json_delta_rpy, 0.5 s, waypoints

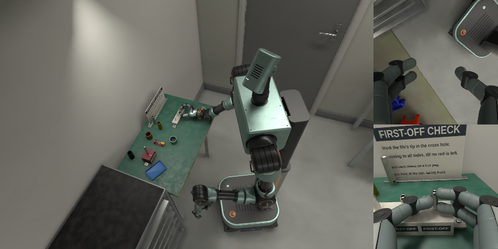R 455 -528 49, 90 -43 -10, -43 -90 0, 3, tips 0 -11 129, 12 9 131, -12 9 131. L 347 262 129, -2 3 -100, -83 -55 0, 59, tips 0 39 146, 12 -37 146, -12 -38 147. Base. Camera 304 676 1533, 6 -58 -81, -99 6 -12

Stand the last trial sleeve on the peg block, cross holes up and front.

{"right": {"position": {"x": 0.3, "y": 0.1, "z": 0.0}, "grip": 0.09, "thumb": {"thumb_x": 0.0, "thumb_y": -3.7, "thumb_z": 0.3}, "index": {"index_x": 0.0, "index_y": 5.2, "index_z": 0.2}, "middle": {"middle_x": 0.0, "middle_y": 5.3, "middle_z": 0.1}}, "left": {"position": {"x": 0.1, "y": 0.0, "z": -0.1}, "thumb": {"thumb_x": 0.0, "thumb_y": 0.3, "thumb_z": 0.0}, "index": {"index_x": 0.0, "index_y": -0.4, "index_z": 0.0}, "middle": {"middle_x": 0.0, "middle_y": 0.1, "middle_z": -0.1}}, "base": {"forward": -0.1, "left": 0.1, "turn_left": 0.0}}
